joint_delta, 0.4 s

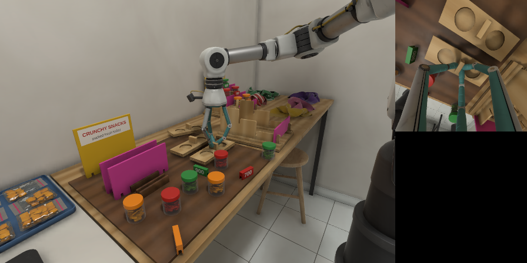R joints 65 45 -79 97 -108 84 -39, 491 -147 48, 1 2 -100, 1 -100 -2, 6, tips 0 -15 198, 5 5 196, -5 5 197. Torso joints 412. Base. Camera 73 414 370, 62 -70 -36, -76 -65 -6

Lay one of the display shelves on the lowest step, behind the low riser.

R540517523534538551510494t500516495i494488496m506487496
